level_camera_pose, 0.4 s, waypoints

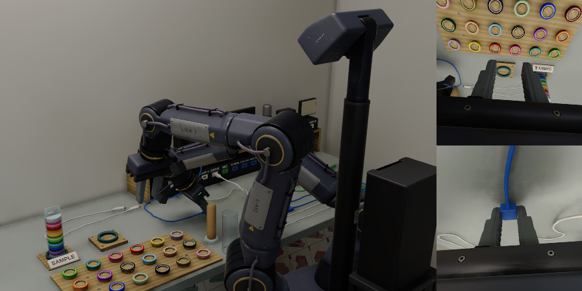R -33 760 1539, 47 83 31, -55 0 84, 19. L -168 547 1177, -18 95 25, -79 1 -62, 32. Base. Camera 1593, 0 34 94, 100 0 0
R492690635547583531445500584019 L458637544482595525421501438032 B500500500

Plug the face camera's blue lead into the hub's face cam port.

R501673648521594526421500561000 L458637544482595525421501439032
